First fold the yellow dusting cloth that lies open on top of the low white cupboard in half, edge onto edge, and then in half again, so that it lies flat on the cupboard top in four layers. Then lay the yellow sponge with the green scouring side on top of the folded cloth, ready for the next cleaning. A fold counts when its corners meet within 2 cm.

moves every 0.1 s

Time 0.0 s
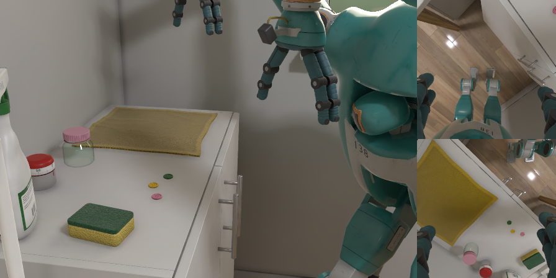C522 R490532505499600500558500419126t500425646i512574647m488574647e529492566 L533554426500600500442500581126t500575645i512426647m488426647e572508363

Rt500501500i500499500m500499500 Lt500499500i500501500m500501500
R499501502500499500500t500509500i500491500m500491500 L498500502500499500500t500491500i500509500m500509500
R498503506500498500500t500512500i500488500m500488500 L496501506501498501500t500488500i500512500m500512500
R495505513500496500500t500511500i500489500m500489500 L490502514502496502500t500489500i500511500m500511500
R491508520500493500500t500508499i500490499m500490499 L484503521504493503500t500492500i500511500m500511500
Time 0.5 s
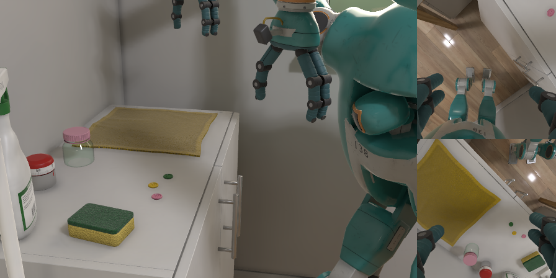C522 R489534508499600500562500421106t500438646i512561647m488561647e530492568 L530554430498600502438497578106t500562646i512439647m488439647e570508365

R488512527500490500500t500506500i500489500m500489500 L478504530505491505500t500493500i500511500m500511500
R486515534500488500500t500506500i500489500m500489500 L474505536506489506500t500494500i500511500m500511500
R485515537501487500500t500506500i500488500m500488500 L471506540506487507500t500494500i500511500m500511500
R484516539501487500500t500507500i500489500m500489500 L470506541507487507500t500494500i500511500m500511500
R483516539500486500500t500508500i500489500m500489500e509507509 L470506541507487507500t500493500i500511500m500511500
